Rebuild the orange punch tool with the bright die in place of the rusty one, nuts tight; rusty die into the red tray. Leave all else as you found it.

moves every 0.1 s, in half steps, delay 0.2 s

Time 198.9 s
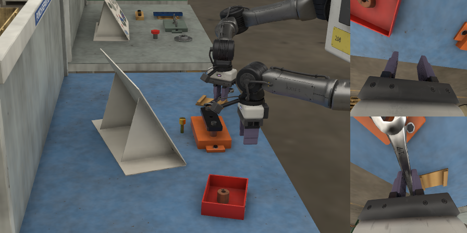C523 R545684710500600500414500550017e562631790 L554669594500600500492500600047e629623561

R506500492
R501500492
R497500490
hold
hold
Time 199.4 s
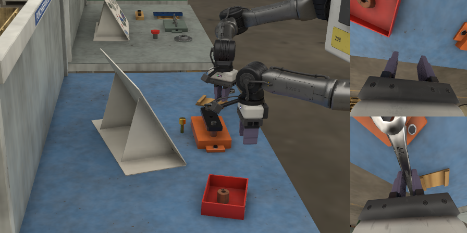C523 R545684709500600500414500551017e561631788 L554669594500600500492500600047e629623561

hold
R500498500
hold
R497498497500496500500
R491500495500492500500
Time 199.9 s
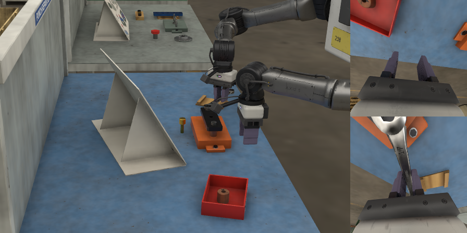C523 R545684708500600500414500551017e561631788 L554669594500600500492500600047e629623561

R490500490500492500500
R495498488
R503498487498506501500
R511500488498516501500
R520500486500526500500
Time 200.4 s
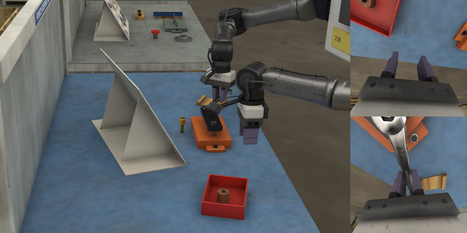C523 R544684706500600500413500549017e560631786 L554669594500600500492500600047e629623561

R528500480500538500500
R534500472500548500500e496512480
R536500465500554500500e496514473
R534500462499556498500e496518467
R530502457497556500500e496522464
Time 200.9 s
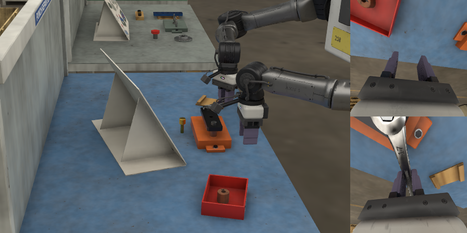C523 R550684701500600501434499575017e559634781 L554669594500600500492500600047e629623561

R527502454498556501500
R522502451499556498500
R518502449497558500500
R512502446497558500500
R508502444497558500500
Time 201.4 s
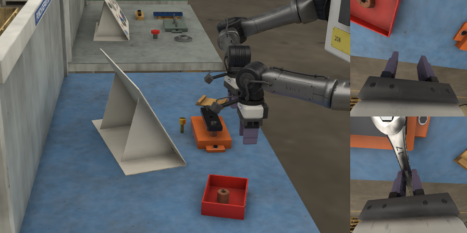C523 R556684691500600501471499596017e559638773 L554669594500600500492500600047e629623561

R502500446497556500500
R498500447497554500500
R494500448497552500500
R492500452497548500500e501508460
R489500458497544500500
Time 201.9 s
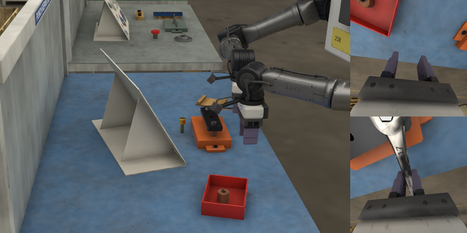C523 R557684679500600501519499598018e559644759 L554669594500600500492500600047e629623561

R488500463496536501500
R489500470496528501500
R491500476496520501500
hold
hold
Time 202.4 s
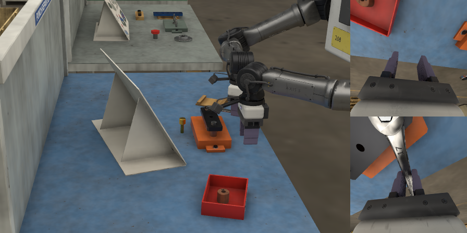C523 R556684674500600501539499592018e559645754 L554669595500600500492500600047e629623561

hold
R497500497497496500500
R504500507497484500500
R513500510498484501500
R525500505
R531498500
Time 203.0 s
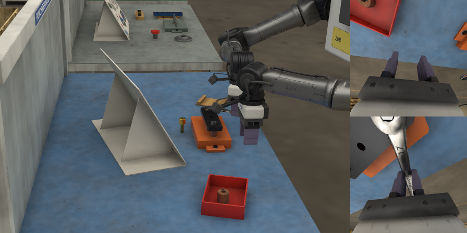C523 R557684675500600500534500594017e559645756 L554669593500600500492500600047e629623561

R532492497
R523482499
R514476499500498500500
R509482482500492500500
R507492461500482500500
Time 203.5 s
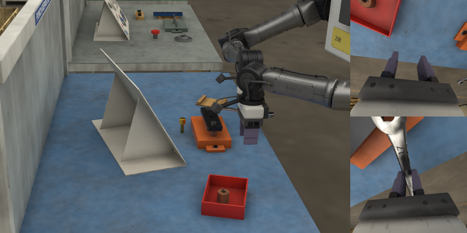C523 R564682675500600500531500595017e559645756 L554669594500600500492500600047e629623561

R509498441500474500500
R511500431500468500500e497486433
R510502430500468500500
R506506435500470500500
R501516460500482500500
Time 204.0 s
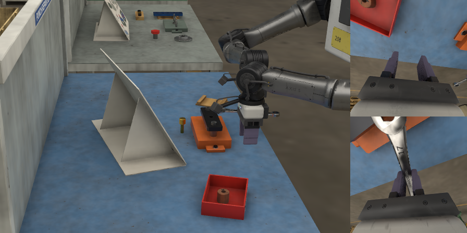C523 R566680662500600500511500599017e558643741 L554669594500600500492500600047e629623561

R494522484
R489516496
R489506499
R490500498
R495498497
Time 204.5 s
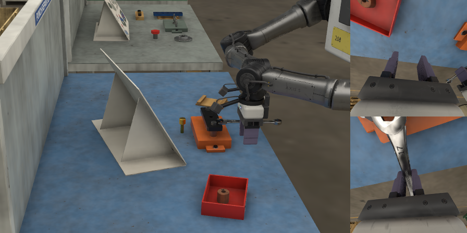C523 R565684655500600500500500600017e560643736 L554669594500600500492500600047e629623561

R495498494
R495498491
R492498494
R493498498
hold
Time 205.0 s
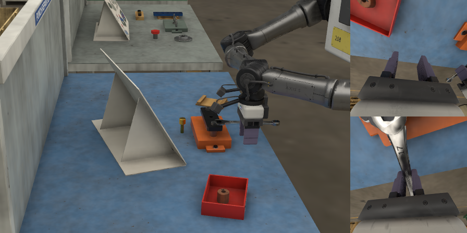C523 R564684653500600500501500600017e560643734 L554669594500600500492500600047e629623561

hold
R500500500500498500500
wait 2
R494498502500494500500
R487498506500490500500
R486500501
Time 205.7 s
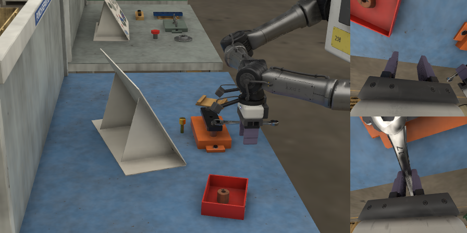C523 R563684654500600500499500600017e559643735 L554669594500600500492500600047e629623561

R489500493500502500500
R494500487500514500500
R496498480498520501500
R497498471498532501500
R494498461498542501500
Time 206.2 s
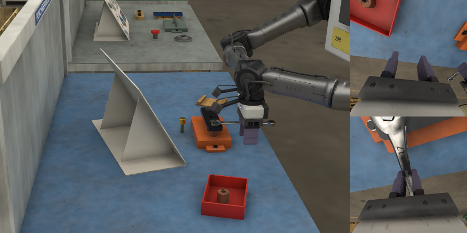C523 R560684652500600500504500600017e560643733 L554669594500600500492500600047e629623561

R490498454498552501500e513500456
R485498450498554501500e513498453
R479498452498556501500e515498452
R475498453498556501500e516498453
R470498454498556501500e516496456
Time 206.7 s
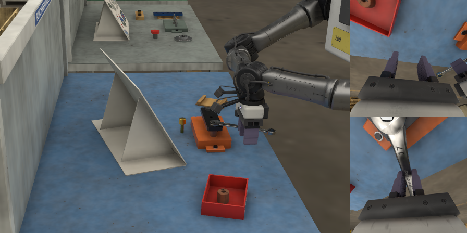C523 R558684641500600500545500589017e563643722 L554669594500600500492500600047e629623561

R466498458498556501500e516494456
R463498461498558501500e516490456
R457498463498558501500
R455498467498558501500
R453498471498556501500
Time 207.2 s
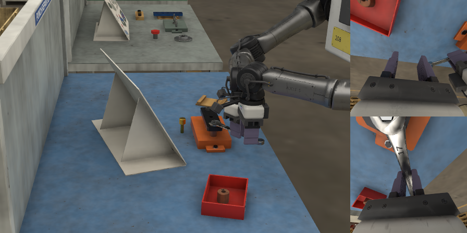C523 R551685632501600501581499559017e567641711 L554669594500600500492500600047e629623561

R451498475498556501500
R448498478502558499500
R449498482503554497500
R452498485507552496500
R457496489507544496500
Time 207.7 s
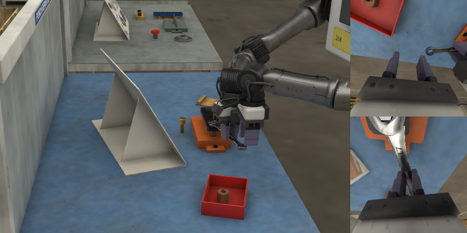C523 R543685627499600496596502529017e569640706 L554669591501600501489499599043e629623561

R466496494506532498500
R476496496
hold
hold
R494496499501496504500
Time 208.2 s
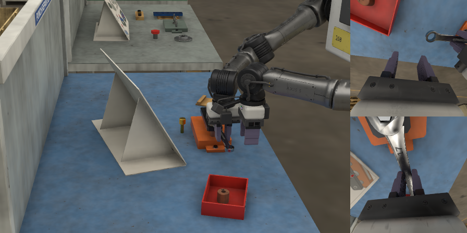C523 R539685626502600499599498513018e571637701 L555669594501600500492500600047e629623561

R507496499501484504500
R515496493501484504500
R516498482
R516496472
R514490470
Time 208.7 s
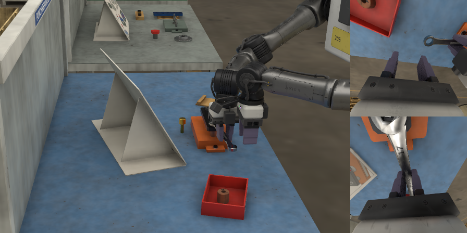C523 R542684625500600500598500521017e572637701 L554669594500600500492500600047e629623561

R511472478
R506460492e490478498
R504464515497492500500
R502476543494484499500
R500484575488476502500
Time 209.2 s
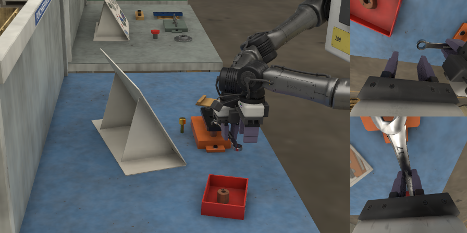C523 R544680623501600505598499521017e573634697 L554667594499600501493499600047e629622561

R498488598483470501500
R500488607480464501500e447544653
R502490612483464501500e457532646
R498502621497472500500e472522624
R499502615502474499500e482514616
